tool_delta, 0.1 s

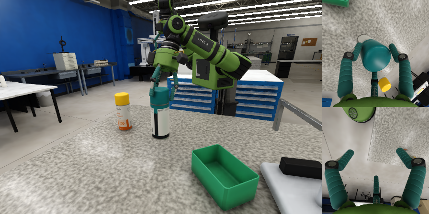R 30 -7 926, 0 100 0, 35 0 -94, 102. L -10 137 496, -25 92 -32, -54 -40 -74, 70. Camera 350, -1 34 94, 100 3 0

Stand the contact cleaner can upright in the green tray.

R500500500500500500501 L575510483500500500481
